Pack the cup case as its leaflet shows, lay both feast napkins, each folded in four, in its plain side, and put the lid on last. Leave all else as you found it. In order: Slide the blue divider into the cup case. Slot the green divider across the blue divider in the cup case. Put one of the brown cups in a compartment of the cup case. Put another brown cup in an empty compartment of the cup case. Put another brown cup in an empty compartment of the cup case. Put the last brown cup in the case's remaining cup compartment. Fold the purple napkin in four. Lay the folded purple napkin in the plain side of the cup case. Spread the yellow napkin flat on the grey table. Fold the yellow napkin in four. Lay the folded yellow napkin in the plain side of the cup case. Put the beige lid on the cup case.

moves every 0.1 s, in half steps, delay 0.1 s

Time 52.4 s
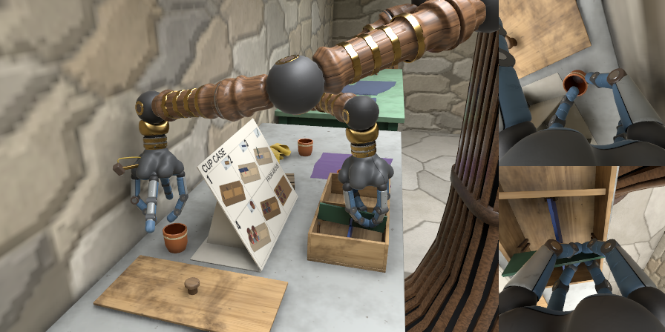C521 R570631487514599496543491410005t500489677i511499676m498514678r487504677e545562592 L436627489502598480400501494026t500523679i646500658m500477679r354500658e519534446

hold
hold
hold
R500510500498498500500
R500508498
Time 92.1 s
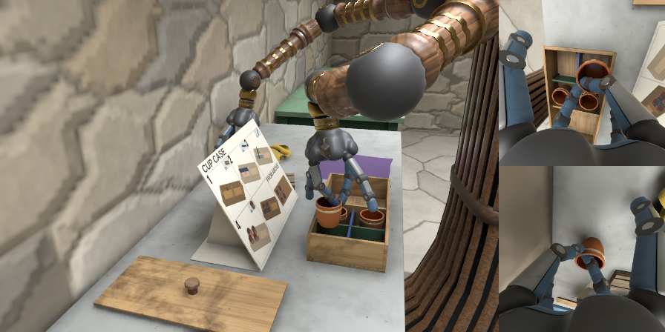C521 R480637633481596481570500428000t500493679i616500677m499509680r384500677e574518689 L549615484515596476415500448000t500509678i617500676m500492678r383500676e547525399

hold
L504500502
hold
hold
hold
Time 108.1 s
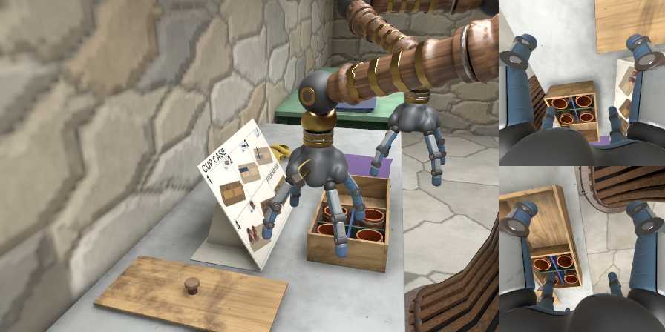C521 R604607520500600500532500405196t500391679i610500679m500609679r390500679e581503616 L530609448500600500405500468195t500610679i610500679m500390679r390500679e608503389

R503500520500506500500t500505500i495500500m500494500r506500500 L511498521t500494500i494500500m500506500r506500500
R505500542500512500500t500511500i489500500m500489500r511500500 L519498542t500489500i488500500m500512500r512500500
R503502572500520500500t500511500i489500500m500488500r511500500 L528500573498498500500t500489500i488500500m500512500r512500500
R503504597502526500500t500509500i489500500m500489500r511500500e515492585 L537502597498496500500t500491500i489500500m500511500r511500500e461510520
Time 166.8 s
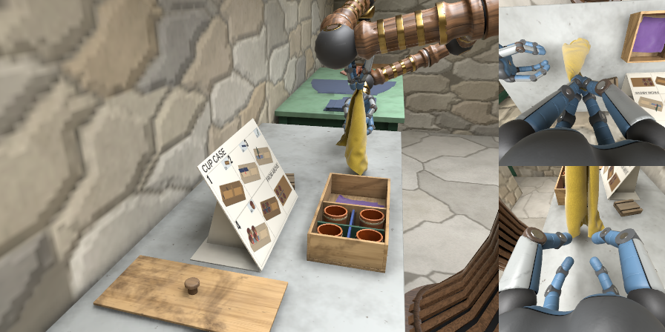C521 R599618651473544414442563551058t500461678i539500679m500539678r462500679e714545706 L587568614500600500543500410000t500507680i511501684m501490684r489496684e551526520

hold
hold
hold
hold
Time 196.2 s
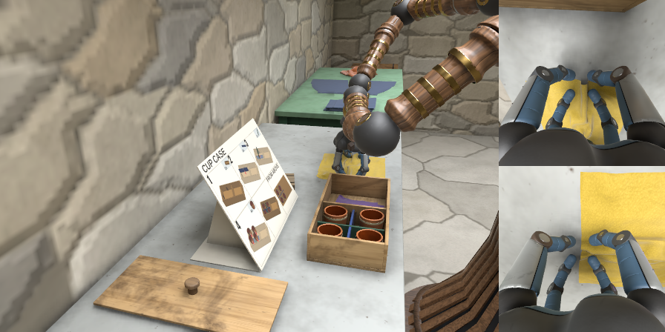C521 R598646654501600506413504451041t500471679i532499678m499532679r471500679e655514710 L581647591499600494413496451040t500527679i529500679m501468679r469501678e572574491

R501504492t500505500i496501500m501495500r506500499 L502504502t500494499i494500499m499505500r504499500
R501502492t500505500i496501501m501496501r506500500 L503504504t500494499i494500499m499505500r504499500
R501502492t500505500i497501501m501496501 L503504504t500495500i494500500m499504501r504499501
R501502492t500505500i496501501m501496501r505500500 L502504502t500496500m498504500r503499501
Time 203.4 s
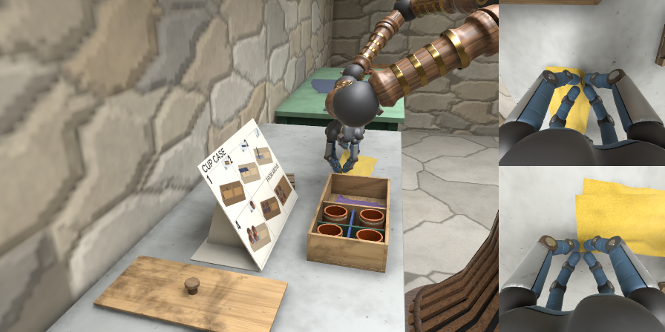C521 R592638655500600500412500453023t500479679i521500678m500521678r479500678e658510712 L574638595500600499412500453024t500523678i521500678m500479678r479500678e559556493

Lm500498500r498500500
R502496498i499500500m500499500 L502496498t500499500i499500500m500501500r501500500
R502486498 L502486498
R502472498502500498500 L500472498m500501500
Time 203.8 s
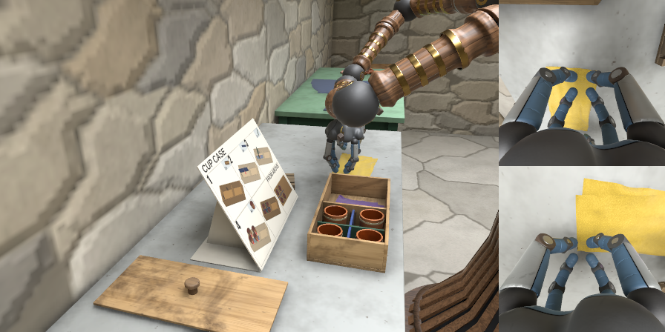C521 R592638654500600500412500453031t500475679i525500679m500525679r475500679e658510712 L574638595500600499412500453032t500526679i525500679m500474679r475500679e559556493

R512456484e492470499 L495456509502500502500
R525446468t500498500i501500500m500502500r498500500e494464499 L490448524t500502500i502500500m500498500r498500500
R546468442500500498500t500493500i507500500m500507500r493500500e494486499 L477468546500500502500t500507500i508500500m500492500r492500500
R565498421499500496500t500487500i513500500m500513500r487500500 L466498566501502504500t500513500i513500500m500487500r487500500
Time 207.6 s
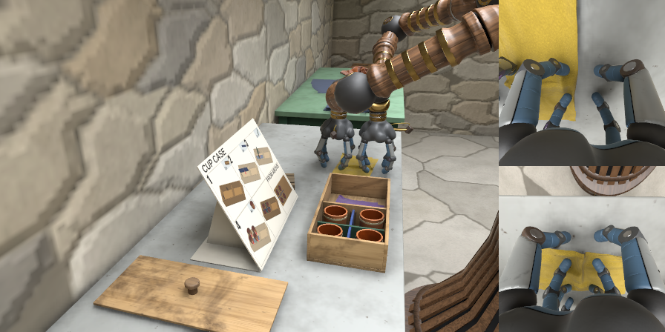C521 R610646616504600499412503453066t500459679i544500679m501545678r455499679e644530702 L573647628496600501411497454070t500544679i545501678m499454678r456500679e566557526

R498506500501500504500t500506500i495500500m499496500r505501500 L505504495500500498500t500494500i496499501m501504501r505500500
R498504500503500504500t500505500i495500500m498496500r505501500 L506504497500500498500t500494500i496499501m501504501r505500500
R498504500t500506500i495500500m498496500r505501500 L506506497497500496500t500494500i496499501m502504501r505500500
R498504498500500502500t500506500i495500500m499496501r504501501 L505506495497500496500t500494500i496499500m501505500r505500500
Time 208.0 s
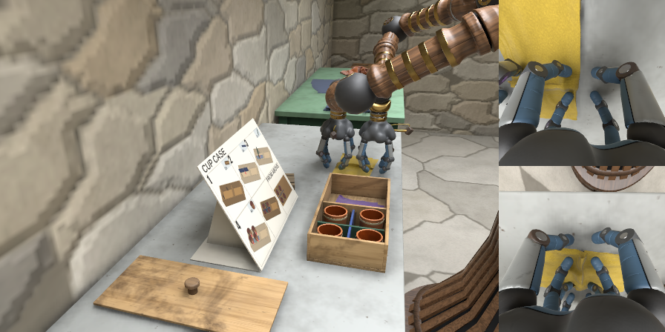C521 R609647616500600500412501453053t500467679i538500679m501539678r461499678e645531702 L574647628499600500411499454058t500537679i540501679m499459679r462500679e566557525

R496502499501500504500t500506500i495500500m499497501r504501501 L505504495499498496500t500494500i495498500m502505500r505500500
R496502501503500504500t500506500i495500500m499496501r504501501 L507504495499498496500t500494500i495499500m501504500r505500500
R498504500503500504500t500506500i495500500m499496500r505501500 L507506495499500496500t500494500i495499500m501505500r505500500
R498504500501500506500t500506500i495500500m499495500r506500500 L510506496499500494500t500495500i495500500m500505500r505500500
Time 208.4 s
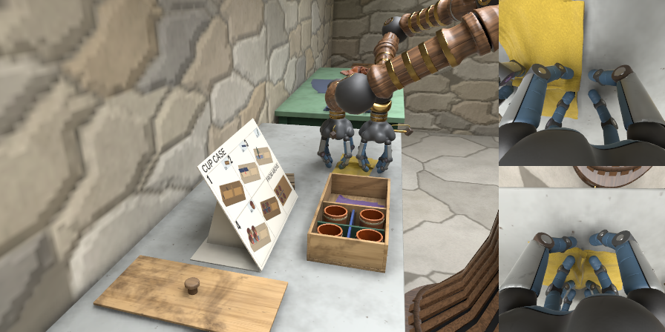C521 R608647617498600501412499453041t500474679i533500679m501534679r467500679e645532702 L575647628502600499412501453045t500530679i534500679m500465679r467500679e567557526

R496506501501500506500t500506500i495500500m500495500r506500500 L510506496499500494500t500495500i495500500m500505500r505500500
R494506501503500506500t500505500i495500500m500495500r506500500 L510508496499500494500t500495500i495500500m500505500r505500500
R494504501503500506500t500505500i495501500m500495500r506500500 L507508495499500492500t500495500i495500500m500505500r505500500
R494504501501500506500t500505500i496501500m500495500r506500499 L509508495t500495500i495500500m500505500r505500500
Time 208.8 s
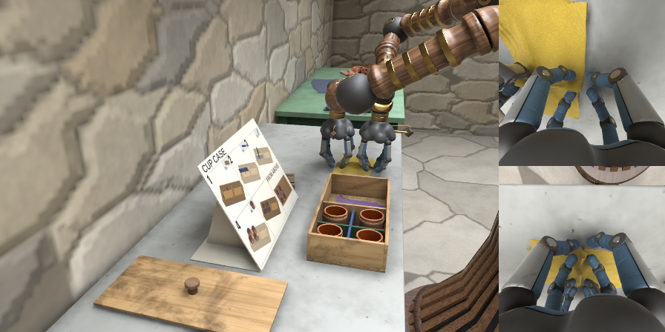C521 R607647617495600502412496453027t500482679i527499679m500529679r473500679e646532702 L576647627504600498412503453033t500523679i529500679m500470679r473500679e567557526

R494504501501500506500t500505500i496501500m500495500r506500499 L509506495497500494500t500496500i495500500m500505500r504499500
R494504501503500506500t500504501i496501501m500495500r506500500 L511506494497500492500t500496501i495500500m500505500r504499501
R496504501503500506500t500504501i496501501m500495500 L510504496499500492500t500497501i495500500m500505500r503499501
R496504501503500506500t500504500i496501501m500495500r505500500 L507506495499500492500t500496501i495500500m500505500r504499501
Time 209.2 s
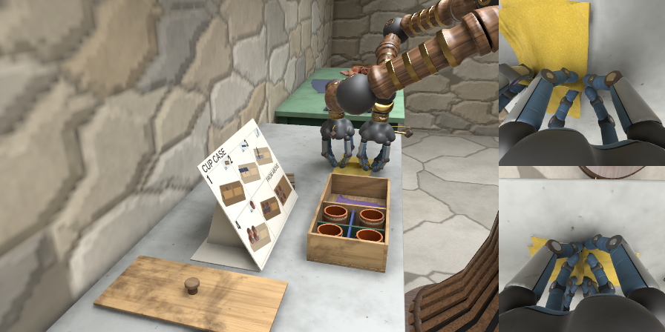C521 R606647617492600503412494453016t500488678i522499678m500524679r479500679e646533702 L577647627507600497412505454022t500517678i524500679m500475679r479501678e567558527

R494504501503500506500t500505500i496500501m500494500r506500500 L507506495t500495500i494500500m500505500r504499500
R494504501501500506500t500505500i496500500m500494499r506500499 L509506495497500494500t500496500i494500499m500506499r504499500
Rt500506501i495501500m500494500r507500499 Lt500496500i494500499m500506499r504500500
Rt500506500i499501500m500494500r508500499 Lt500496501i494500500m500506500r504500501
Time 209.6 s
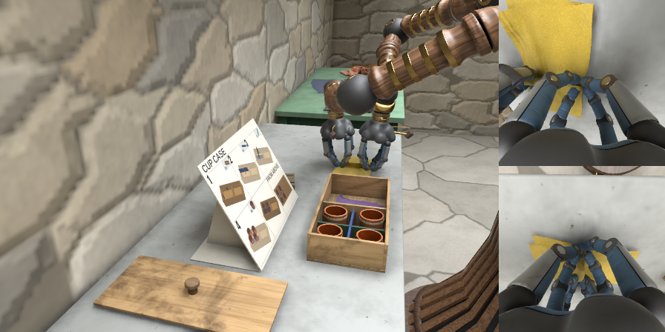C521 R605646617489599504412492453006t500492680i517499679m500518679r484500680e647533702 L578647627511599497412508454010t500510678i518500679m500481679r484500678e568558527

R496504501t500501498m500493499r509499498 Lt500496500i495500500m500505500r504500500
Rm500491498r504499498 Lt500494501i494500500m500506500r505500500
Rt500506497i492500496m499490495r511499494 Lt500493500i492500499m500508499r507500500
R500504500t500518492i479500488m499477486r525499485 L506506497t500495500i490500499m500504498r507500499
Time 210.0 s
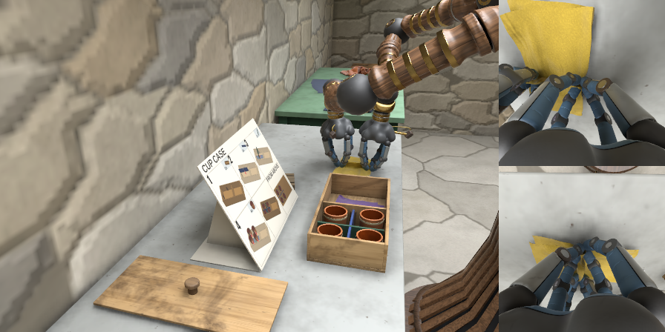C521 R605646617488599504412491453002t500494680i517500680m501515681r485501682e647533702 L578646627512599496412508453004t500507680i514500681m500483681r487500680e568558527

Rt500528485i467501478m499466475r537500474 Lt500499497i491500499r510501500
Rt500531481i464500474m499461470r540499470 L504508497i495500496r511500498
Rt500530480 Lt500485492i480500488m500519490r517500489
Rt500530480 Lt500473486i467499477m500531481r529499477
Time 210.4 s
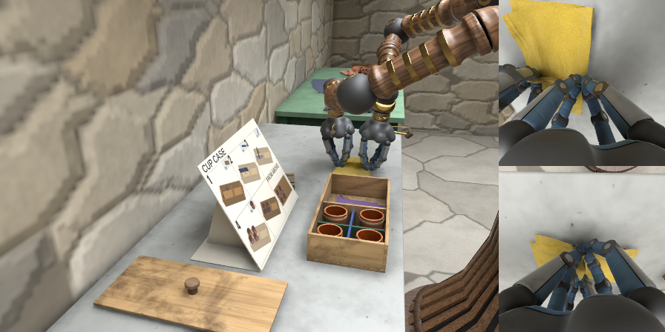C521 R605646617488599504412491453000t500496681i513501678m501515681r488501680e647533703 L578646627512599496412508453005t500509683i513500684m500484681r489501683e567558527

L505510495500500498500t500465480i456499467m499541470r540500465
Lt500467479r540501467
Lr540502468
L504506497
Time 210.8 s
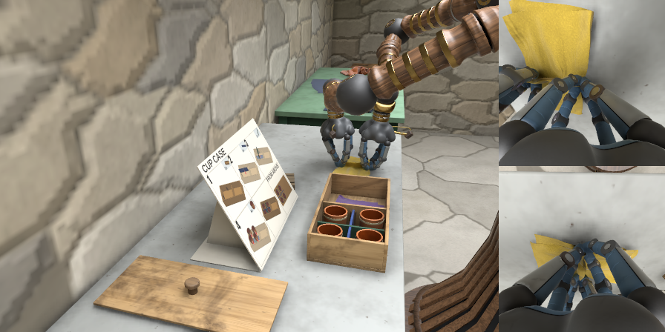C521 R605646617488599504412491453000t500496681i513501678m501515681r488501680e647533703 L578646627512599496412509454001t500506682i512500682m500485680r490497681e568558527

R502496500502500502500 L502498498500500498500
R502486500 L502486498501500496500
R504468497 L498468498t500468480r539503469
R505454495 L496454499
R507458495 L498458498
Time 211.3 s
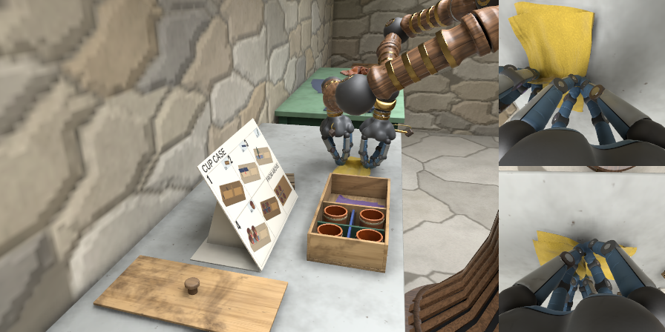C521 R605643618487599504412491453000t500496681i513501678m502515681r488501680e647532703 L578643627514599496412511454000t500505682i512500682m500486680r490496681e567557526

R506472497 L500470498
R502486498 L500484498t500469480
hold
L502498498
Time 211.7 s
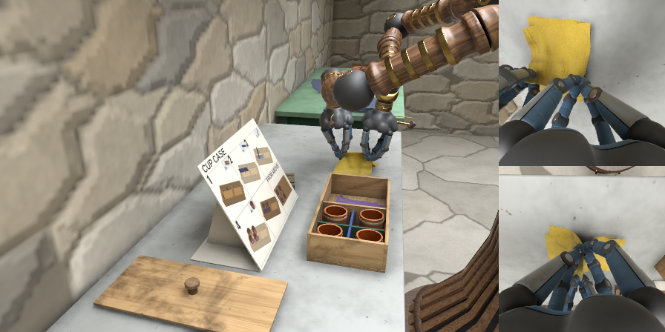C521 R606636617487599505412491453000t500496681i513501678m502515681r488501680e648528704 L578636627514599497412511453000t500505681i512500682m500486680r490496681e565555525

hold
R502498498 L502498498
hold
R501492496 L501492496
R501478494 L501478494498500502500
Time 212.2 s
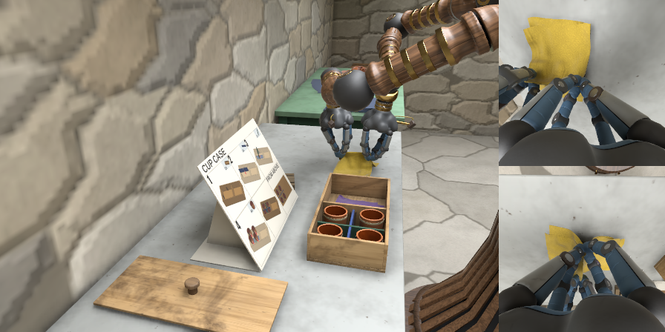C521 R605636617487599505412491453000t500496681i513501678m502515681r488501680e647528704 L578636627514599496412511454000t500505681i512500682m500486680r490496681e565555526

R500454486e488474502 L498454486e485476494
R498426474e475462498 L498426474e475468480
R494414450e455468487 L496414448e471474456
R494426420500498500500e427492463 L493426418500498500500e470484426
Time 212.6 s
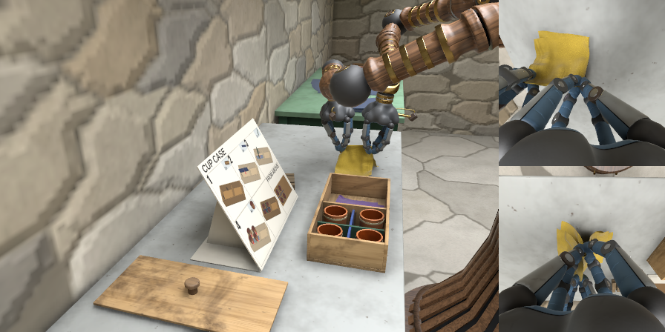C521 R605626615487599504412490453000t500496681i513501678m502515681r488501680e645523704 L577627624513599496412509453000t500505681i512500682m500486680r490496681e562551523

R494452396500498498500e403516438 L491452392e475496403
R494484382500498498500e394540417 L493482378498496500500e487510389
R493504380500496498500e398552405 L493504376498496502500e496516385
R490512386e412550402 L490514382e503516388
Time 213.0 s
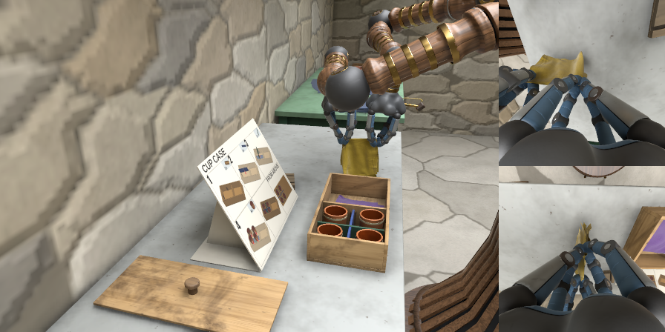C521 R603616594488599504413491452000t500496681i513501678m502515681r488501680e625526692 L575616603512599497413509452000t500505681i512500682m500486680r490496681e556550502

R485516393500498500500e424544405 L485516391e508514396
R480520400e437540407 L480520400e513510403
R477522406e448536413 L477524404e516506408
R476522411e456530416 L474524409e519502412
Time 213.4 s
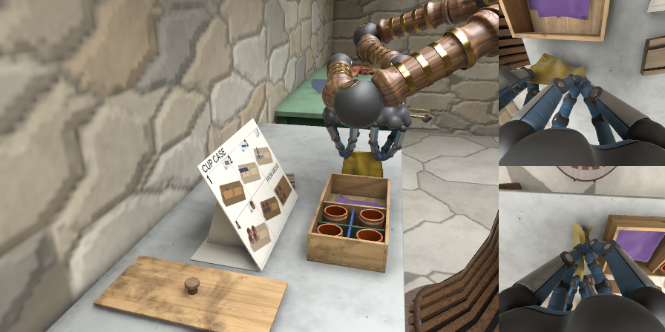C521 R600619570489599504414492450000t500496681i513501678m502515681r488501680e608536670 L572619579511599497413508451000t500505681i512500682m500486680r490496681e558553478

R475520417e463526421 L475522415e520500420
R478518424e471522430 L478518423e519498428
R479516432e476518435 L481514428e518496436
R480514434e478514437 L483512432498498498500e519496440
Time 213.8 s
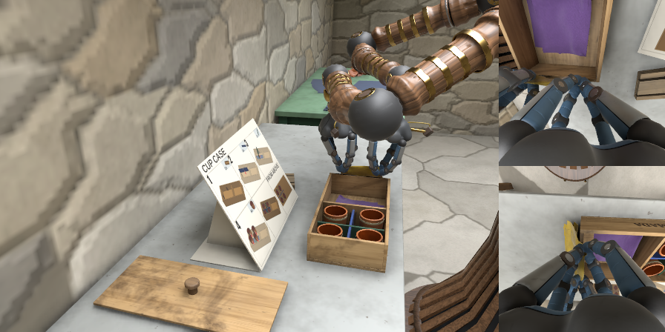C521 R594624552489599504414493450000t500496681i513501678m502515681r488501680e599542651 L566624561511599497413508451000t500505681i512500682m500486680r490496681e563553459

R480512436e480512438 L484512436e520494444
R482512438499500504500e485512442 L484514438
R483512444e487510445 L485512442498502498500
R484510448e488506449 L488510447
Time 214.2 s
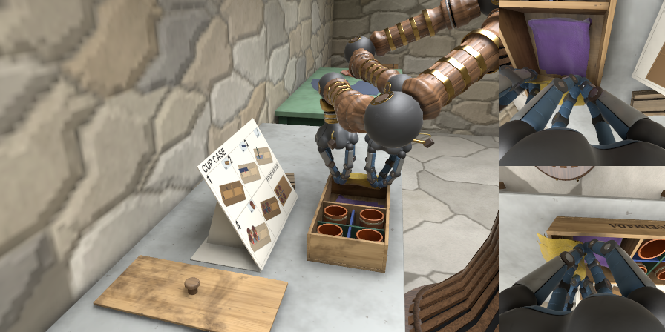C521 R589627537488599505413492450000t500496681i513501678m502515681r488501680e594545637 L562627546512599497414509450000t500505681i512500682m500486680r490496681e568552445

R487510453 L489510453
R490508463500498502500 L490508461
R492504475 L494504475
R496502488498500502500 L500500490
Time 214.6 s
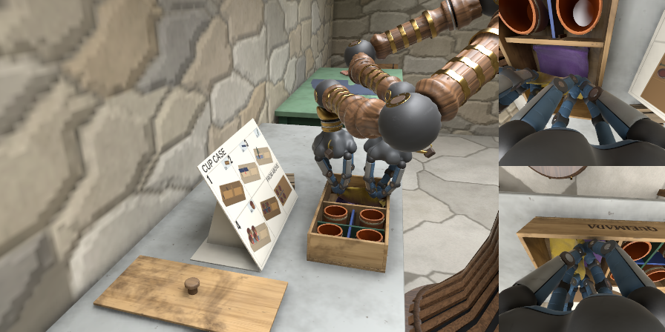C521 R586630527487599505414492450000t500496681i513501678m502515681r488501680e592546626 L559630535513599496413509451000t500505681i512500682m500486680r490496681e572551437

R502500500 L502500500
hold
L502498502
hold
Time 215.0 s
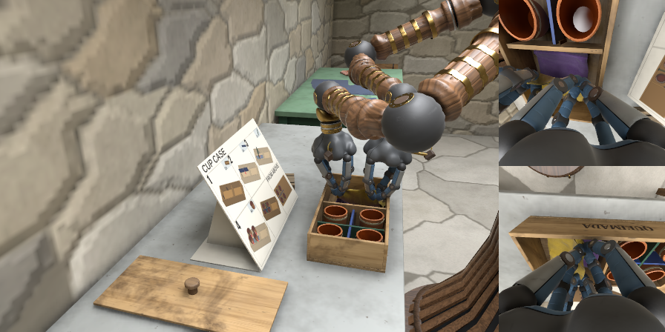C521 R585630525487599504414491450000t500496681i513501678m502515681r488501680e592546625 L558630534513599496413509451000t500505681i512500682m500486680r490496681e572550436

hold
hold
R503500504
hold
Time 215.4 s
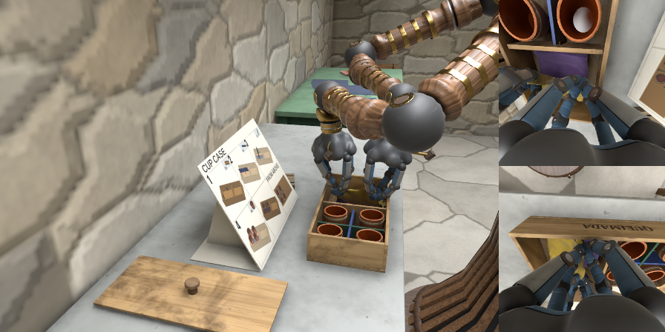C521 R585630525487599504414490450000t500496681i513501678m502515681r488501680e592546625 L558630533513599496413509451000t500505681i512500682m500486680r490496681e572550436

hold
hold
R502496498t500527482i469499477m498463472r536499473 L502496498t500473483i460500470m500538473r535504473
R501494494t500513491i482499488m498478484r521499485 L501494494502500498500t500488492i478500484m500523485r519504486
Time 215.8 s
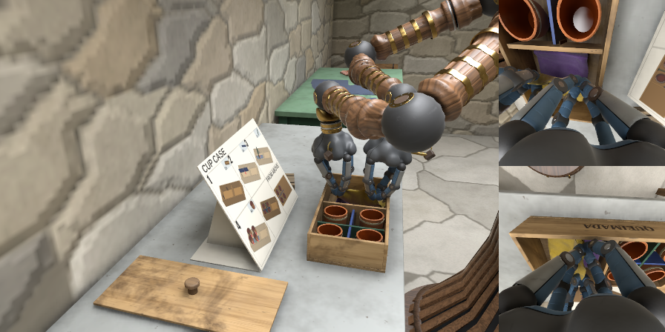C521 R585630525487599504414490450000t500496681i513501678m502515681r488501680e592547625 L558630533513599496413509451000t500505681i512500682m500486680r490496681e572550436

R501494492t500493498i500499498m498497495r500499496 L499494492t500506496i499500494m500503495r496504497
R499494492t500485499i508499501m498506498r491499499 L499494492t500515498i509500498m500494499r488504500
R499494492t500482499i510500502m498508499r491499499 L499494492t500516498i509499498m500492500r488503499
R499494494m499509501r492500500 L501494492t500512499i509499499m500491501r493501500
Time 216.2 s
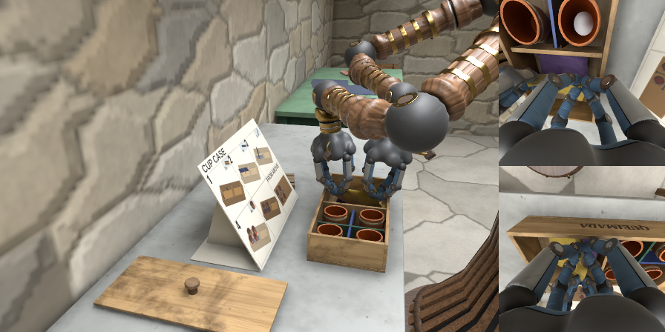C521 R585629523487599504414491450010t500486679i516500678m500516678r483500678e591546624 L558629531514599496413510451011t500515679i516501679m500484678r484500679e573550434

R501496496t500496499i503500501m500504501r497500501 L501496496t500504500i504500500m500496501
Rm500500501 Lt500499500i501500500m500499500
R502498502t500502500 Lm500501500
Rr501500500 Li499500500
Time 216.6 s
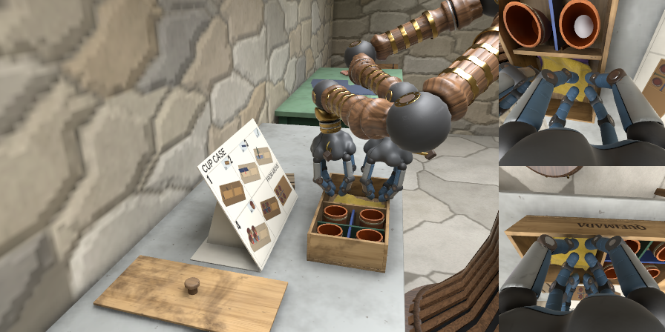C521 R585629522487599504414491450024t500478679i521500679m500522679r478500679e591546622 L557629531514599496414510451024t500522679i522500679m500478679r479500679e573549433

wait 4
L502498502
L503498504
hold
hold
hold
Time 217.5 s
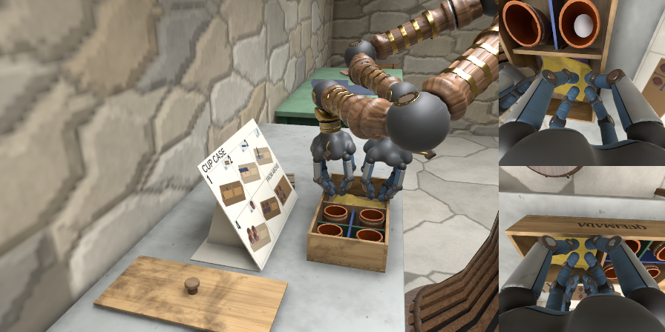C521 R585629523487599504414490450022t500479679i521500679m500521679r479500679e591546623 L557629531514599496413510451022t500521679i521500679m500479679r479500679e573549433

R510484498 L494484503498500502500
R522468499500500498500 L484468504498498502500
R534446509e493480509 L470450492498494502500
R539432530498500498500t500497500i502500500m500503500r498500500e495472531 L463440471498490502500t500503500i503500500m500497500r497500500
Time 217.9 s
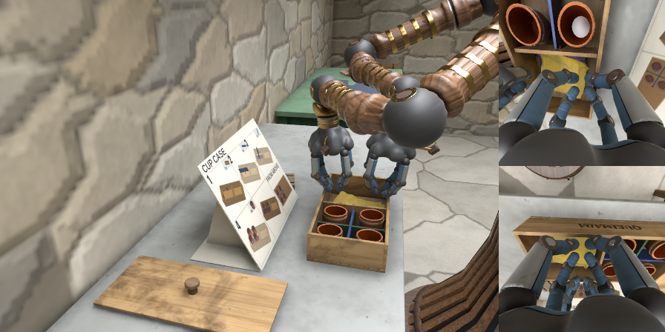C521 R587624522487599504414491450022t500479679i521500679m500521679r479500679e591545623 L555624531513599496414509450022t500521679i521500679m500479679r479500679e572548434

R529438570497500496500t500492500i508500500m500508500r492500500e505472574 L471456432498480502500t500509500i508500500m500491500r491500500
R515456607499500494500t500487500i513500500m500513500r487500500e521478610 L486482395498472502500t500513500i513500500m500486500r487500500
R505466625499500494500t500484500i516500500m500516500r483500500e534476628 L493496376496468503500
R504466627499500494500e545474631 L494498373497468505500t500506500
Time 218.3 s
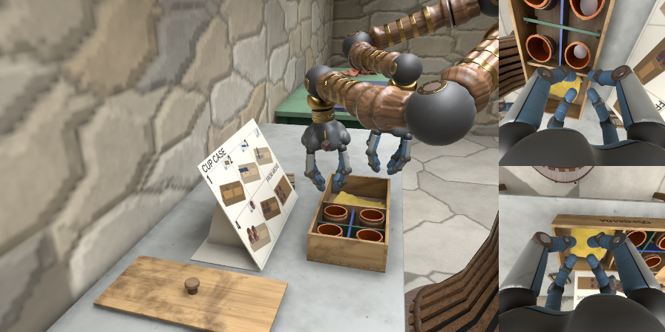C521 R592612539489599502414492450041t500469679i530500679m500530679r470500679e592540638 L549617513512599497423507436042t500531679i530500678m500470678r470500678e578542422

R504466629501500494500e552470627 L493498376497468505500
R506468629501500492500i503500500e562468624 L493496376496468503500
R504468629e571464620 L493496376496468503500r499500500
R504468627499502494500m500501500e581462615 L491496376496468503500
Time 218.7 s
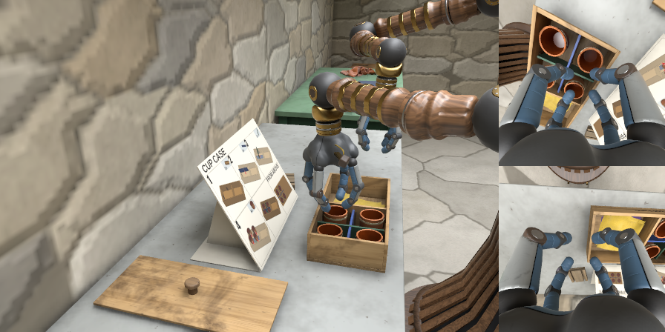C521 R593605567494600501414495450059t500460679i539500679m500539679r460500679e604534666 L547617486509600498441504419050t500535679i534500679m500465679r466500679e597540404

R504468627499502492500e588458608 L481496379496466503500
R504468627501500492500 L468496384497464505500
R503470621501500494500 L445496393495460505500
R503474609499500496500 L423496407495458505500
